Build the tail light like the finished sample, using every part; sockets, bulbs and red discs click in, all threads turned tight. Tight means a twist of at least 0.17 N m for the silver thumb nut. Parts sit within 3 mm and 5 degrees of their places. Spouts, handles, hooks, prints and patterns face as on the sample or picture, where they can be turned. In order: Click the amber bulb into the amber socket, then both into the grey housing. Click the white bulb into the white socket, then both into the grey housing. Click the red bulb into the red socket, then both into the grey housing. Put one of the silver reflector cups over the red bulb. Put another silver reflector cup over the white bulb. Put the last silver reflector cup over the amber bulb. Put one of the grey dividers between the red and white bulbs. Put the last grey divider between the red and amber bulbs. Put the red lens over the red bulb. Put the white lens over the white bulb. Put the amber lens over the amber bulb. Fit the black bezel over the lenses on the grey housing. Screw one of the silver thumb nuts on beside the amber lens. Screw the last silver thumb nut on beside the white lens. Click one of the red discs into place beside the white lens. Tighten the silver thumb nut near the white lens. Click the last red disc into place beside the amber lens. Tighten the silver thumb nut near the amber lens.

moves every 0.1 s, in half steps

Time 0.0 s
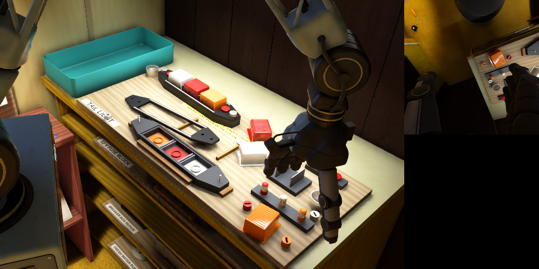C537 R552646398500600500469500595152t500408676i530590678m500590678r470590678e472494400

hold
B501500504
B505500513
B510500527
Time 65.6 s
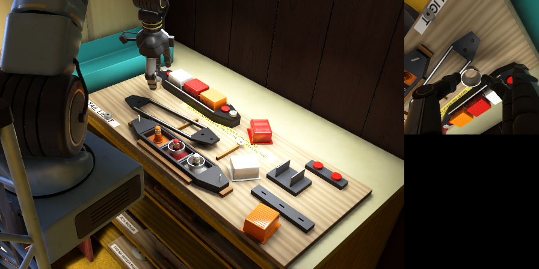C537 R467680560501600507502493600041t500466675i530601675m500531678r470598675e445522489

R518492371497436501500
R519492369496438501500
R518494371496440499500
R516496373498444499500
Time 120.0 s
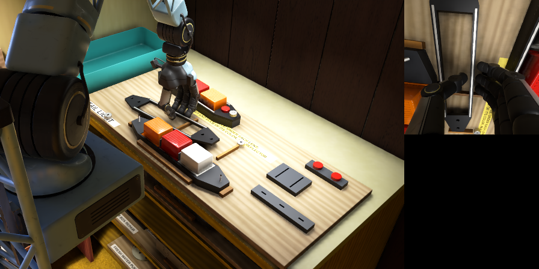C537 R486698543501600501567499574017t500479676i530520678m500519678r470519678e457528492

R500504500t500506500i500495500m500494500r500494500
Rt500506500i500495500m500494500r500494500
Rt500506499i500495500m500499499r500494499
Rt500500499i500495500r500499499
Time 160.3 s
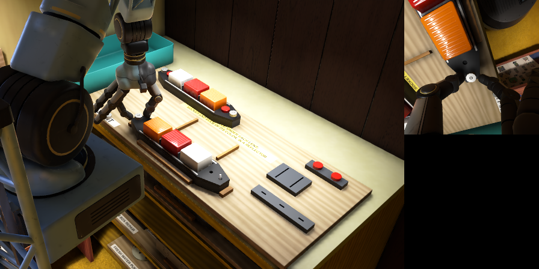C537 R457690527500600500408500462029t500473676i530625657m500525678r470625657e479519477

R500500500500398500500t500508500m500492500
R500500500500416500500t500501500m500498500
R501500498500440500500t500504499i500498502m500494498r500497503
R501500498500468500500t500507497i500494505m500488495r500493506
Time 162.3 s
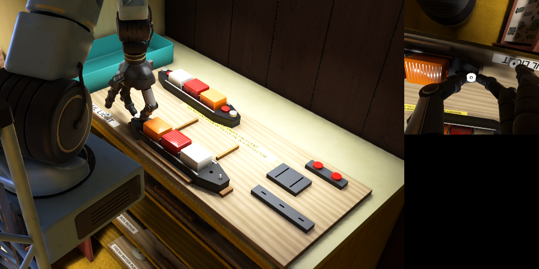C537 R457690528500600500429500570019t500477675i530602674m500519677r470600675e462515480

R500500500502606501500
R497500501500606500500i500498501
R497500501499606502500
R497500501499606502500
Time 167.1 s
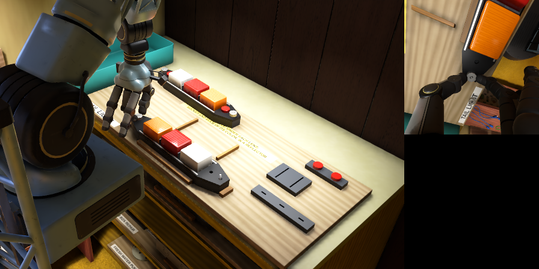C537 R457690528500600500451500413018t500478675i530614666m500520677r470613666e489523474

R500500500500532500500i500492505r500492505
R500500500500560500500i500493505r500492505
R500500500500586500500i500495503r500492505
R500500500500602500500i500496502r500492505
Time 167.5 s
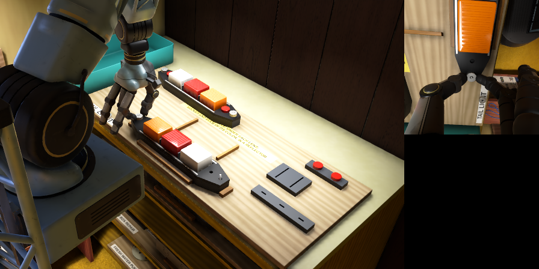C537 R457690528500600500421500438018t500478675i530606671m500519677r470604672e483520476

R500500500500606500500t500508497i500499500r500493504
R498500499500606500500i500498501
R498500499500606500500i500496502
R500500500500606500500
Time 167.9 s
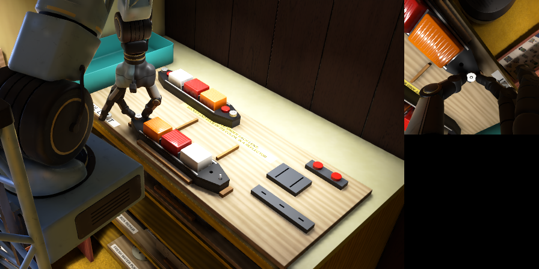C537 R457690528500600500401500510018t500478675i530602673m500519677r470597676e471517478

R500500500500606500500
R500500500502606501500i500497501r500499500
R500500500502606501500
R498500499499606502500i500497501r500499500
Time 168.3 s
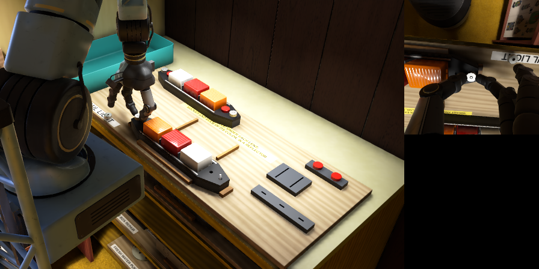C537 R457690528500600501436499577018t500478675i530598675m500519677r470596676e461515480

R497500501499606502500i500497501r500498500
R497500501500606500500
R497500501500606500500
R497500501500606500500
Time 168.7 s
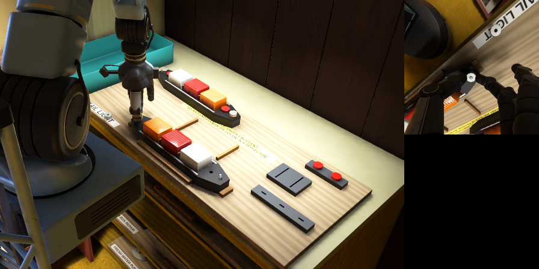C537 R457690528500600500508500600017t500478675i530595676m500518677r470594676e452515481

R497500501500606500500
R497500501500606500500
R497500501502606501500
R497500501502606501500t500510497
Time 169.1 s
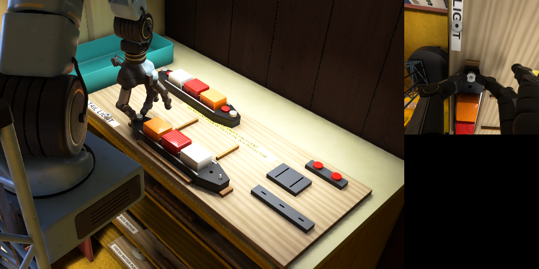C537 R457690528500600500576500566017t500478675i530595676m500518677r470594676e442515483

R497500501500606500500t500507498i500501500m500492498r500502500e443508509
R497502501500594500500t500503499m500496499r500501500
R497502501500574500500t500499500i500499500m500499500r500499500
R500502500500548500500t500498500i500499500m500499499
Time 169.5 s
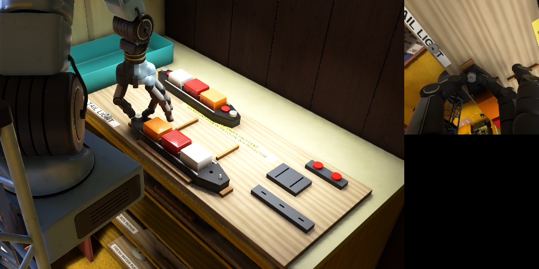C537 R457690528500600500600500510017t500479675i530596676m500520678r470595676e432516484

Rt500498500m500499499
R498502499500504500500t500498500m500500499
Rt500498500i500502499m500501499r500502499
Rt500496500i500504498m500504500r500504498
Rt500497500
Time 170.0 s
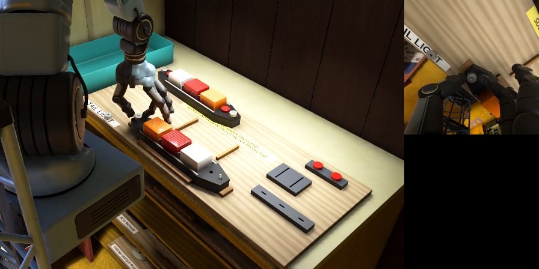C537 R457690528500600500600500494023t500476675i530596675m500522677r470595675e431517484

R501500498m500503500r500503499
R501498498i500508496m500501500r500509496
R501492498t500499500i500514492r500513493
R500478500t500499501i500516490m500501501r500515491
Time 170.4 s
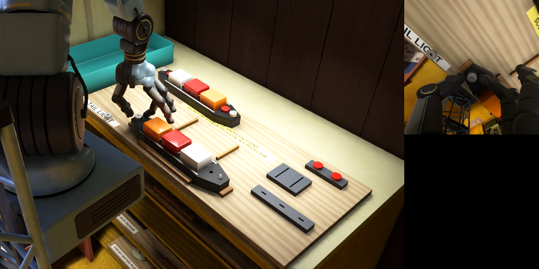C537 R457690528500600500600500495028t500474675i530605671m500525677r470604671e431516484

R497466501500496500500t500497501i500514490m500503501r500514491
R482456509500480500500t500496500i500511492m500503500r500511492
R462458519500460500500t500497500i500508494m500503500r500509493
R430490534501440498500i500505496r500507494
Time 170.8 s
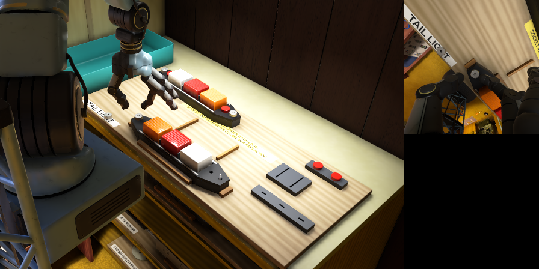C537 R455683529500600501600500504033t500471676i530619661m500527678r470618662e428511479

R409526542499426496500t500499500i500504497
R408546544499430497500r500503498
R421540538501444498500
R448528523502464501500
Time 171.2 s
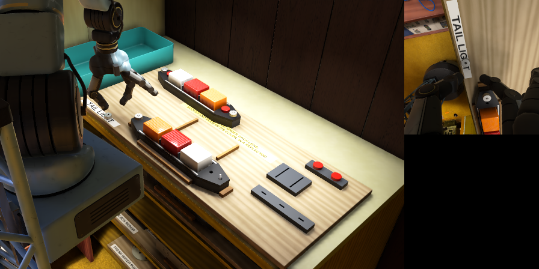C537 R437688537501600500587499550035t500470676i530624657m500528678r470624657e421517484

R466516514502480501500
R487508508
R495502503
hold
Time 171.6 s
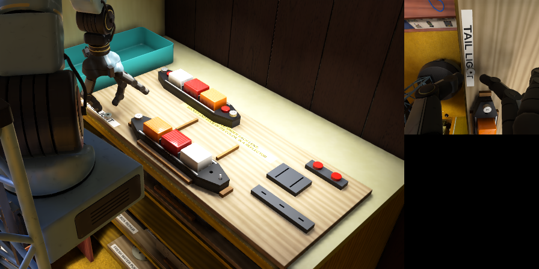C537 R431691540502600501579498561035t500470676i530624657m500528678r470625657e420519485

hold
R503508497
R502516494
R502526494499498502500
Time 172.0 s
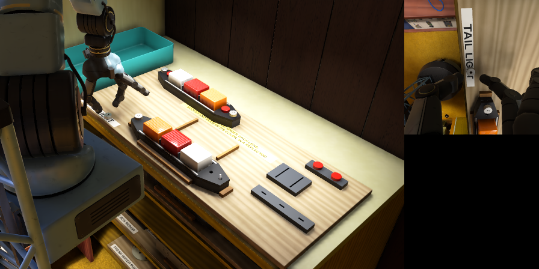C537 R431692539501600501579498561035t500470676i530624657m500528678r470625657e420520486

R501530498
R502530501500500500500
R500524500t500501500m500498500
R500516500t500505500m500495500
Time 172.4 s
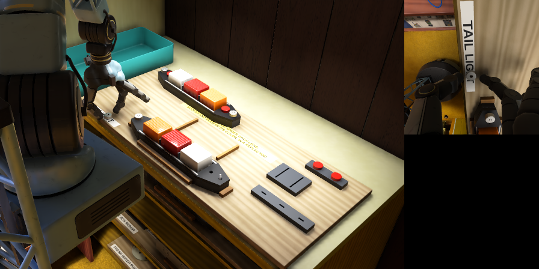C537 R431698539501600501579499561035t500470676i530624657m500528678r470625657e421524490

R500508500t500508500m500492500
Rt500511500m500490500
Rt500502499m500497499
Rt500504499i500496504m500493498r500496504
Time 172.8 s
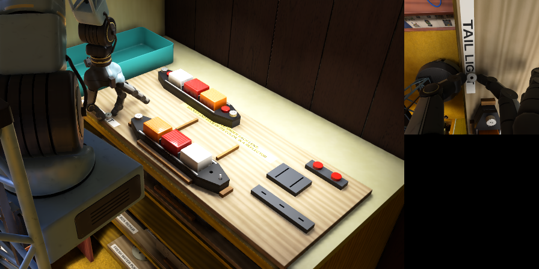C537 R431699539501600501579498561021t500477676i530624657m500522678r470624657e421525490

Rt500506498i500493506m500489496r500493506
Rt500507498i500493506r500493506
Rt500507498i500492506m500489497r500492506
Rt500507498i500492506r500492506
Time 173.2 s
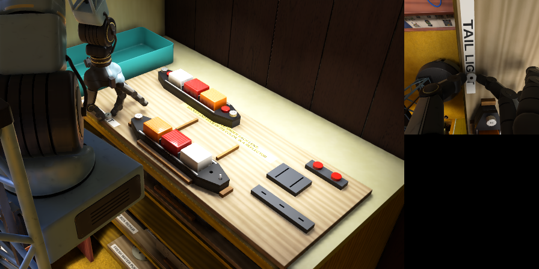C537 R431699539501600501579498561019t500477676i530617664m500520678r470617664e421525490

Ri500492506r500492506
Ri500492505m500489496r500492505
R502494501i500492505r500492505
R503486497
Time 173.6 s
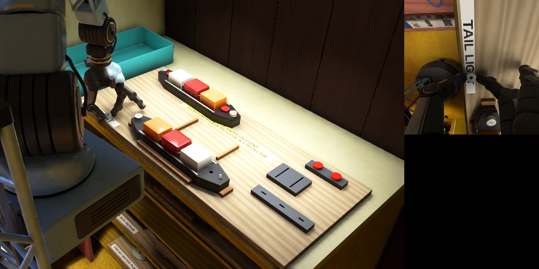C537 R431699539501600501579498561019t500477676i530608670m500520678r470608670e421525490

R512472487500496500500i500494504r500493504
R527462475500492500500
R548454456500488500500
R565448441500484500500i500500499r500497501
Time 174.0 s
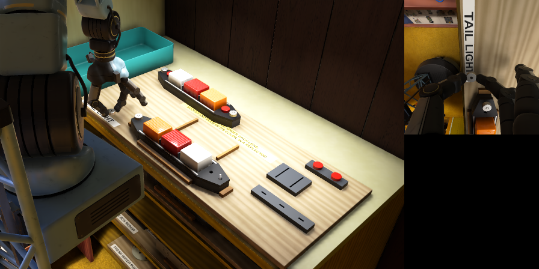C537 R437692535501600502576498565019t500477676i530601674m500519678r470600674e426518485

R579446429500478500500
R586450422498476499500i500500499r500498501
R589460419498474499500t500508497i500496502r500497501
R589470417498472499500i500494503
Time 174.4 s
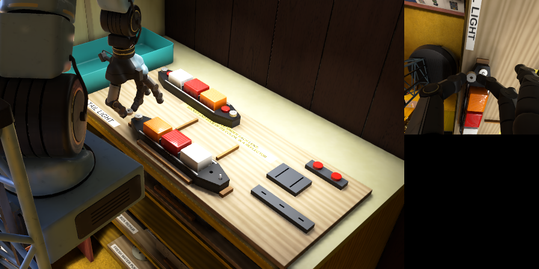C537 R454682519501600502564498577019t500477676i530600674m500519678r470597675e441506473

R591482418498472499500e570472457
R588490421497474501500e569480461
R585496424498474499500e572486464
R583498426500474500500e565488466
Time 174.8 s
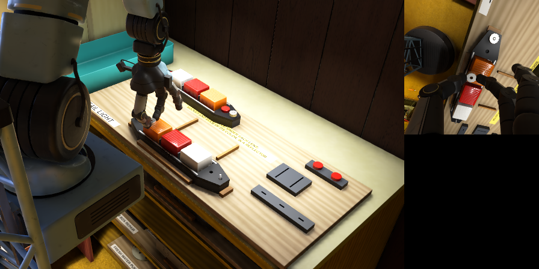C537 R472679503501600502547498588019t500477675i530596676m500520678r470595676e457501464

R584500422500474500500e554490469
R586500421498474499500e550492468
R589498419498472499500e550494468
R591498418498472499500e550494468
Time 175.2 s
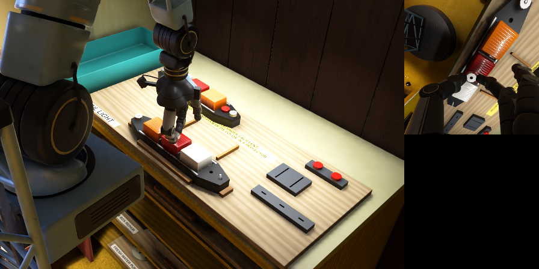C537 R490679487500600502529498596019t500477675i530596676m500520678r470595676e469499457

R591498420498474499500e550496468
R589500419498476499500e548500469
R584498422500480500500e543500470
R573498431500484500500e541500469
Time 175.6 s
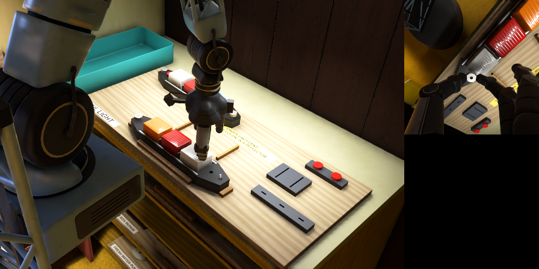C537 R509678470499600502512498599019t500477675i530596676m500520678r470595676e480499449

R556498449499488497500e536500474
R538500466499492497500e524502483
R521500481e513502492
R509500492498498499500e503502499
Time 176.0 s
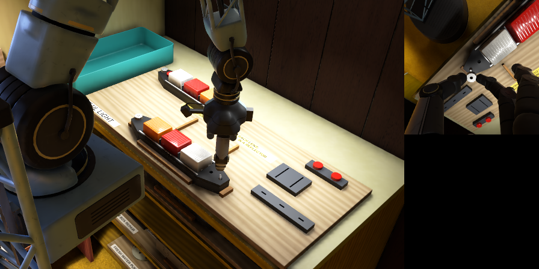C537 R517678462499600502506498600019t500477675i530595676m500520678r470595676e486499444

Re499502502
Re497502503
Re497500501
Re499500502
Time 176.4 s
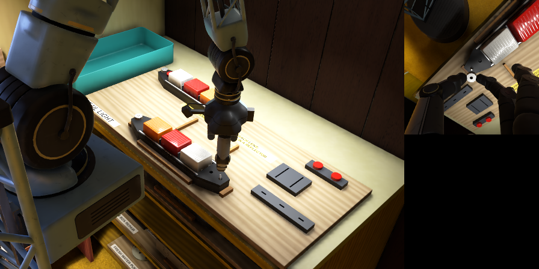C537 R518678462500600501506499600019t500477675i530595676m500520678r470595676e486499444

R500500500502500501500e500500500
R500502500500500500500e504502499
R502510501e513508500
R504520501500500500500e524514503
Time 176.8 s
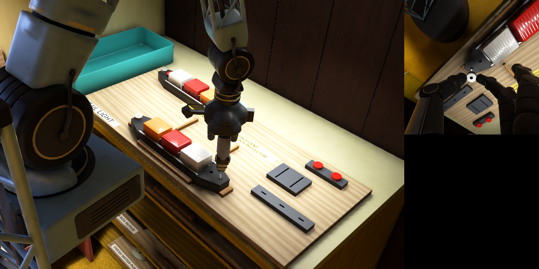C537 R518679462500600501506499600019t500477675i530596676m500520678r470595676e487499444

R503530503e533522508
R502534501e536524512
R500534500e534526511
R500532500e531524508
